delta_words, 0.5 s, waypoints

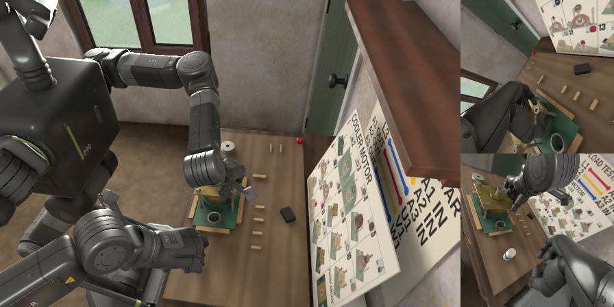R -111 581 275, -1 100 0, 89 1 45, 9, tips 17 30 106, 18 65 108, 6 43 74, -10 40 66, -21 39 59. L -17 640 498, -10 99 6, -54 0 -84, 10, tips 17 -29 107, 18 -65 108, 6 -43 74, -10 -40 66, -21 -40 59. Base. Camera 744, -2 70 71, 100 3 0

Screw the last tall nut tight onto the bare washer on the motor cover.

R right 0 open 1t500500500i501501500m500500500r500500500l500500500 L left 1 up 1 ccw 15 open 1t500500500i500500500m500500500l500500500 B500500500
